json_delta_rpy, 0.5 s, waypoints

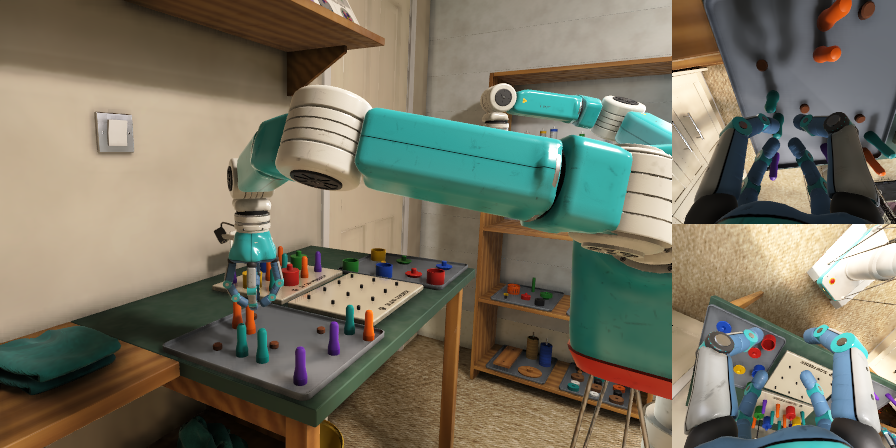R 486 -251 276, 0 0 -100, 0 100 0, 61, tips 0 -38 123, 37 0 123, 0 36 123, -36 0 123. L 558 404 101, 0 0 -100, 81 -59 0, 25, tips 0 23 121, 16 0 120, 0 -16 121, -16 0 120. Base. Camera -88 802 363, 73 -66 -16, -67 -74 1

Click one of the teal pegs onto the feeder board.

{"right": {"position": {"x": -0.3, "y": -0.1, "z": 0.1}, "grip": 0.50, "thumb": {"thumb_x": 0.0, "thumb_y": -0.6, "thumb_z": 0.1}, "index": {"index_x": 2.6, "index_y": 0.0, "index_z": 0.7}, "middle": {"middle_x": 0.0, "middle_y": 1.9, "middle_z": 0.7}, "ring": {"ring_x": -1.9, "ring_y": 0.0, "ring_z": 0.7}}, "left": {"position": {"x": 11.2, "y": 17.1, "z": -16.9}, "rotation": {"roll": 0.5, "pitch": -0.3, "yaw": 6.2}, "grip": 0.26, "thumb": {"thumb_x": 0.0, "thumb_y": -0.3, "thumb_z": 2.5}, "index": {"index_x": 6.6, "index_y": 0.0, "index_z": 2.8}, "middle": {"middle_x": 0.0, "middle_y": -6.9, "middle_z": 3.0}, "ring": {"ring_x": -6.6, "ring_y": 0.0, "ring_z": 2.8}}}
